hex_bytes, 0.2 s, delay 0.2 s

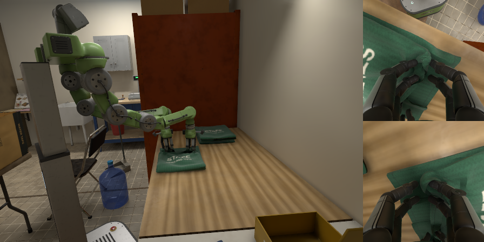R 45 500 1197, 2 99 12, -20 12 -97, 20, tips 18 -18 147, 18 19 147, -18 17 147, -18 -16 146. L -119 501 1195, 2 100 -1, -42 1 91, 22, tips 19 18 147, 18 -20 147, -18 -17 146, -18 18 147. Base. Camera 533, -1 25 97, 100 5 0

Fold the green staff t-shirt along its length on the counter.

7FC7F47FF8117FC801BD18007E480480081B7F98008297FF8007DE8007FD80B8017D680B801C927FF81D8018008008008007EC8008008277FD800800800
